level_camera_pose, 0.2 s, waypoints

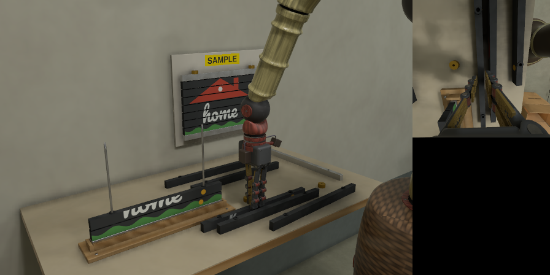R 131 493 995, 0 100 0, 55 0 -83, 21. Base. Camera 538, -1 29 96, 100 2 0
R533623499500600500555500417021 B500500500

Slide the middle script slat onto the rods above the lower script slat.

R533626499500600500555500417021
